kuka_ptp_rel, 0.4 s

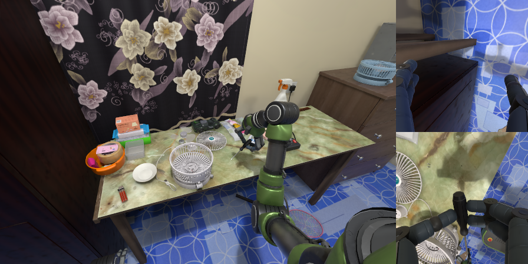R joints 25 35 119 35 -112 153, 571 -381 874, 17 -3 -99, -89 -44 -14, 11, tips 0 -15 129, 12 14 131, -12 13 130. L joints -1 -15 105 0 -100 -1, 413 216 439, 50 -1 -87, -86 2 -50, 126, tips 0 75 145, 12 -74 147, -12 -74 147. Torso joints 335. Camera 116 -26 1354, 76 -23 -61, -29 -96 0

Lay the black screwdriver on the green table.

R: PTP_REL {A1 -1.91, A2 -6.39, A3 -3.34, A4 -14.88, A5 8.18, A6 11.44}
R: GRIP(0.0)
